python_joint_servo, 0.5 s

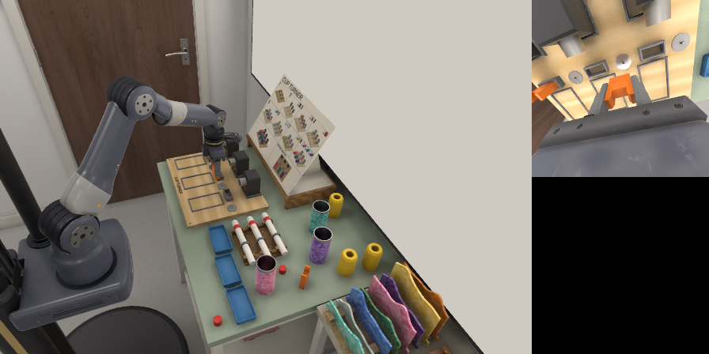R joints -30 48 69 0 63 32, 522 271 101, -1 -1 -100, -3 -100 1, 39. Torso joints 538. Base. Camera 260 -776 977, 31 70 -65, 93 -37 5
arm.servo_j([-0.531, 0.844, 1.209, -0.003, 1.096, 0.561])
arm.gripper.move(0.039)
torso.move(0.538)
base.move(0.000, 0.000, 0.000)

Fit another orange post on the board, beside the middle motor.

arm.servo_j([-0.583, 0.965, 1.002, 0.002, 1.181, 0.591])
arm.gripper.move(0.030)
